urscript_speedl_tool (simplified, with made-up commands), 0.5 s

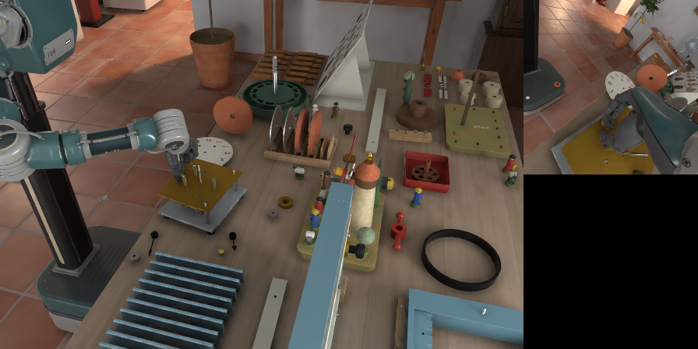R -229 725 936, 0 100 0, -7 0 100, 29, tips 15 25 124, 23 69 126, 6 69 125, -10 40 66, -21 39 59. Base. Camera 1622, -1 62 79, 100 2 0

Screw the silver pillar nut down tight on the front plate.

speedl(in_tool([0.000, 0.000, 0.003, 0.00, 0.00, 0.03]), a=5)
rq_move(207)
set_thumb([0.000, 0.014, 0.000])
set_index([0.000, -0.009, 0.000])
set_middle([0.000, -0.002, 0.001])
set_ring([0.000, 0.000, 0.000])
set_little([0.000, 0.000, 0.000])
set_base([0.000, 0.000, 0.000])
